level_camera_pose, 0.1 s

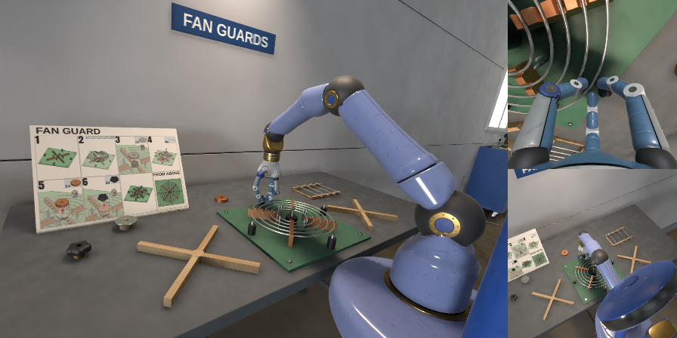R 85 349 921, 0 100 0, -59 0 81, 17, tips 0 -16 146, 15 8 146, -14 8 147. Base. Camera 395, 3 25 97, 99 -10 0
R521587480500600500441500581017t500500500i500500500m500500500 B500500500

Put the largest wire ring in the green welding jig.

R521587480500600500441500581018t500499500i501501500
